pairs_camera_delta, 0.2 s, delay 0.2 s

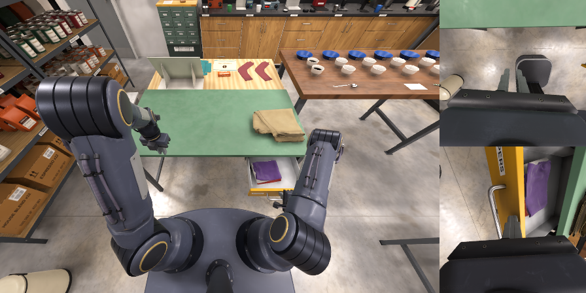R 346 268 826, -1 -9 100, 1 -100 -9, 0. L -278 25 713, 0 57 82, 99 9 -6, 14. Base. Head 0 55. Camera 1590, 0 -57 -82

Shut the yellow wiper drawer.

R: position x=-1 y=-31 z=+25 rotation rx=+7.8 ry=-0.4 rz=-0.5 grip=+1 | L: position x=+0 y=+0 z=+0 rotation rx=-0.1 ry=+0.0 rz=+0.0
